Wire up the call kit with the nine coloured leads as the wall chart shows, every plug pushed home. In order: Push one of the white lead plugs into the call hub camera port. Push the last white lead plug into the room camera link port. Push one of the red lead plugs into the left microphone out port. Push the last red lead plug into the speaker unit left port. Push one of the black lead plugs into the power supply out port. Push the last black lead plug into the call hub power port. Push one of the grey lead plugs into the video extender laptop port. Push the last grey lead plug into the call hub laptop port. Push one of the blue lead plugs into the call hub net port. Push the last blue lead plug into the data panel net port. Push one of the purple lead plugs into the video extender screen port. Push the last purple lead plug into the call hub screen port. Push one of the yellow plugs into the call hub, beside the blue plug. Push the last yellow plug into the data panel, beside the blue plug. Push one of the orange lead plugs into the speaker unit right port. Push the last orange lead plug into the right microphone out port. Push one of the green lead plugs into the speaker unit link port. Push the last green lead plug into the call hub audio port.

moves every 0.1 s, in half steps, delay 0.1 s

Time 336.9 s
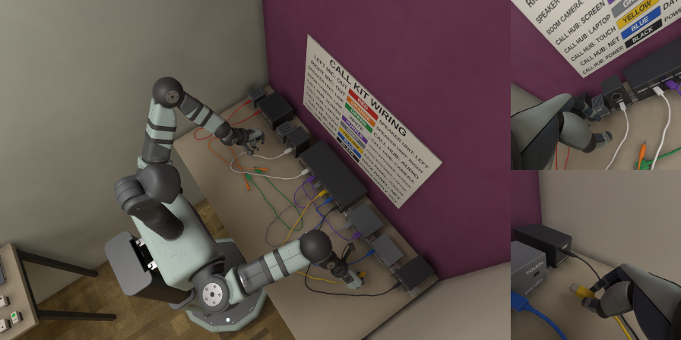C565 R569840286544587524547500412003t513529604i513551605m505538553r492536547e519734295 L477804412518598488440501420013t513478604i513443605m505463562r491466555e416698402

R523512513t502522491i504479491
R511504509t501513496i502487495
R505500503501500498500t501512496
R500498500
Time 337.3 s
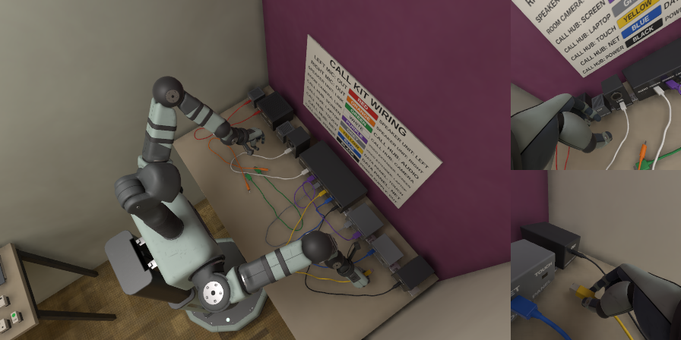C565 R574843288543587524548500412003t513529604i513551605m505538553r492536546e520738294 L477804413518598488440501420013t513478604i513443605m505463562r491466555e416698402

hold
hold
hold
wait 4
R507500507499498502500
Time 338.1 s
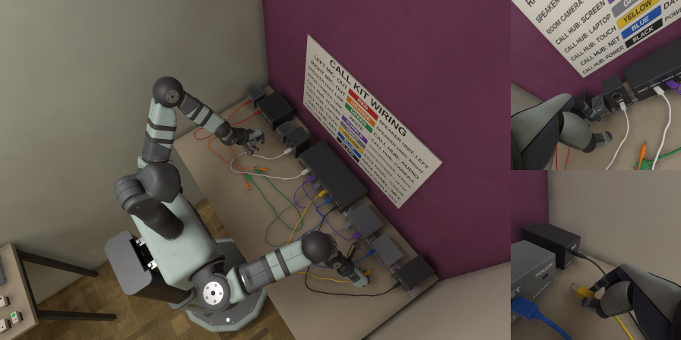C565 R574843288544587525548501412003t513529604i513551605m505538553r492536546e520738294 L477804413518598488440501420013t513478604i513443605m505463562r491466555e416698402

R516498516
R523498520498500503500
R526500522498500503500
R524498518
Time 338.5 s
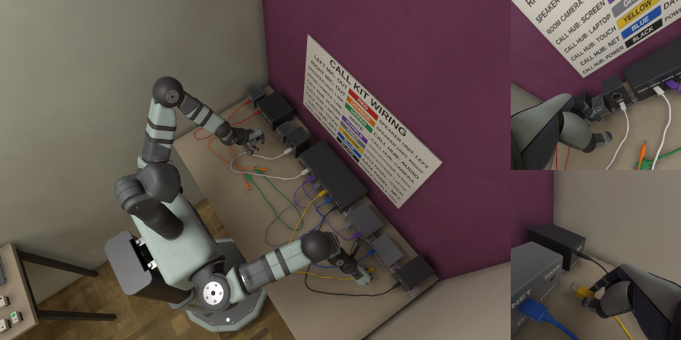C565 R577843291542588524549500413003t513529604i513551605m505538553r492536546e519739295 L477804413518598488440501420013t513478604i513443605m505463562r491466555e416698402

R517498514
hold
R502498501500500500500
hold
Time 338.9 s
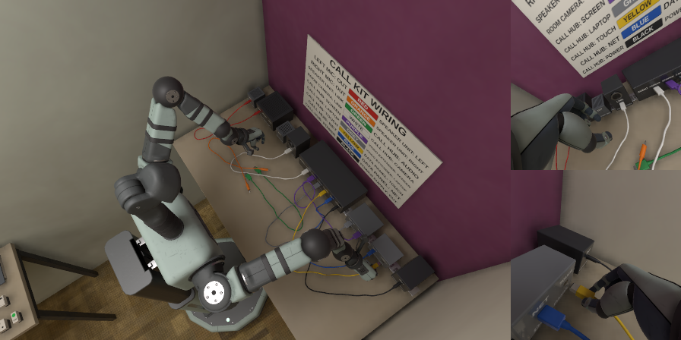C565 R581843294541588523549500413003t513529604i513551605m505538553r492536546e519741296 L477804413518598488440501420013t513478604i513443605m505463562r491466555e416698402

hold
hold
R501498498501500498500
R506498502
R509498504501500498500
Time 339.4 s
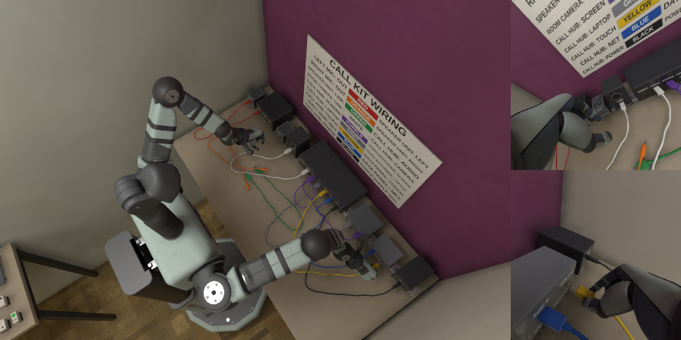C565 R582843294542588524549500413003t513529604i513551605m505538553r492536546e519741296 L477804413518598488440501420013t513478604i513443605m505463562r491466555e416698402

R510498507501498498500
R510498507
R508496506
R505496503
